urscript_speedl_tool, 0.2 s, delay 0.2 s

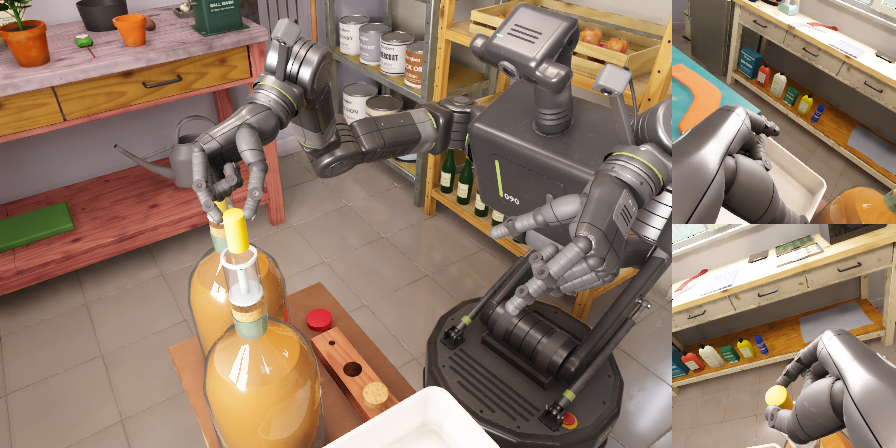R -131 335 486, 14 59 -79, -98 -1 -18, 10, tips 15 29 124, 15 63 125, 7 45 62, -10 43 56, -22 41 51. L 168 365 414, -80 59 8, 10 0 99, 72, tips 15 12 123, 15 -105 124, 6 -44 74, -10 -41 67, -22 -39 60. Camera 800, -2 59 80, 100 4 0

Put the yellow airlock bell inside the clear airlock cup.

speedl(in_tool([-0.026, -0.001, 0.020, 0.00, 0.00, 0.00]), a=5) # right
rq_move(255) # right
set_thumb([0.000, 0.000, 0.000]) # right
set_index([0.000, 0.000, 0.000]) # right
set_middle([0.000, 0.000, 0.000]) # right
set_ring([0.000, 0.000, 0.000]) # right
set_little([0.000, 0.000, 0.000]) # right
speedl(in_tool([0.000, 0.000, 0.000, 0.00, 0.00, 0.00]), a=5) # left
rq_move(64) # left
set_thumb([0.000, 0.000, 0.000]) # left
set_index([0.000, 0.000, 0.000]) # left
set_middle([0.000, 0.000, 0.000]) # left
set_ring([0.000, 0.000, 0.000]) # left
set_little([0.000, 0.000, 0.000]) # left
